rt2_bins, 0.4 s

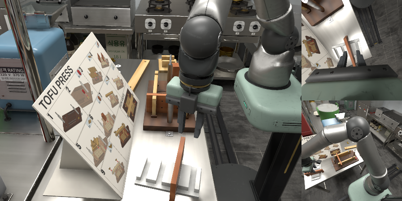R 371 402 142, 0 0 -100, -92 38 1, 28. Camera 443 861 522, 4 -83 -55, -100 -5 1

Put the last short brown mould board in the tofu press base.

0 144 149 111 126 127 164 190
